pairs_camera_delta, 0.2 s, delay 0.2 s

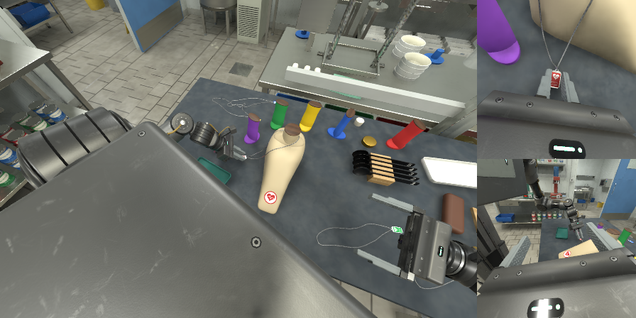R 273 138 386, -89 -35 30, 42 -87 24, 110. L 15 -14 800, 71 36 61, 1 85 -53, 19. Camera 699, 0 -53 -85

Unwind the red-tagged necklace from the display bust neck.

R: position x=+0 y=+1 z=-1 rotation rx=+0.1 ry=+0.0 rz=+0.0 | L: position x=+26 y=-44 z=-67 rotation rx=+0.1 ry=+1.4 rz=-0.7 grip=-19
